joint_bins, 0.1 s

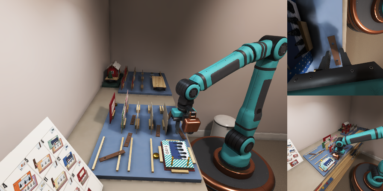R joints 70 -7 121 0 66 -75, 225 -462 30, 0 0 -100, -8 100 0, 30. Base. Camera 969 -741 532, -92 10 -38, 9 99 5

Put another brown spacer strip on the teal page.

128 128 128 128 128 128 35 128 128 128
